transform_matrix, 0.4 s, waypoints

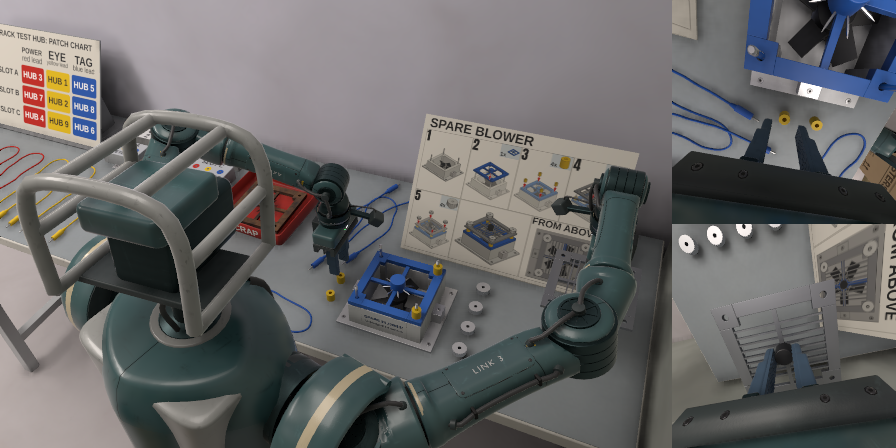R 608 -335 144, 1 1 -100, 97 22 1, 22. L 453 125 57, 1 0 -100, -98 -22 -1, 34. Base. Camera -224 -486 968, 56 50 -66, 62 -78 -7
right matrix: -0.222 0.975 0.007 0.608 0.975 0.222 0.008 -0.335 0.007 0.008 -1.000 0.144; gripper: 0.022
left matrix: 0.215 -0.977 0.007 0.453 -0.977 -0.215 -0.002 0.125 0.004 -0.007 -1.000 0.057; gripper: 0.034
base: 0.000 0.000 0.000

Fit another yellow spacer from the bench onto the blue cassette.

right matrix: -0.222 0.975 0.007 0.608 0.975 0.222 0.008 -0.335 0.006 0.008 -1.000 0.145; gripper: 0.014
left matrix: 0.214 -0.977 0.007 0.453 -0.977 -0.214 -0.002 0.124 0.003 -0.006 -1.000 0.017
